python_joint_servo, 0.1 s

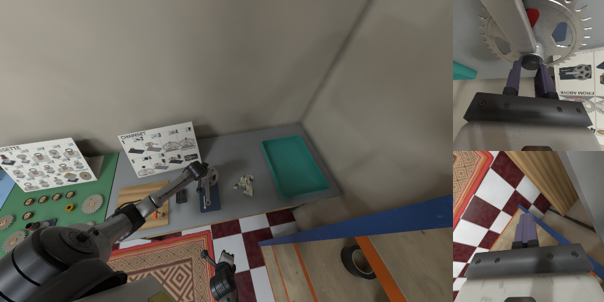R joints -11 13 -62 98 -21 -58 149, 196 33 71, 41 24 -88, 89 14 44, 0. L joints 1 26 -13 91 13 -64 32, 464 360 123, 41 12 -91, -28 96 0, 27. Torso joints 633. Base. Head 35 57. Camera 217 40 949, 44 31 -84, 58 -81 0
right.servo_j([-0.189, 0.228, -1.083, 1.706, -0.369, -1.018, 2.593])
right.gripper.move(0.000)
left.servo_j([0.013, 0.453, -0.220, 1.583, 0.225, -1.116, 0.551])
left.gripper.move(0.027)
torso.move(0.633)
base.move(0.000, 0.000, 0.000)
head.move(0.619, 0.999)

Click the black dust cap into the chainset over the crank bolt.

right.servo_j([-0.189, 0.227, -1.084, 1.703, -0.370, -1.016, 2.593])
left.servo_j([0.011, 0.456, -0.217, 1.592, 0.227, -1.122, 0.551])
left.gripper.move(0.045)
head.move(0.621, 1.000)
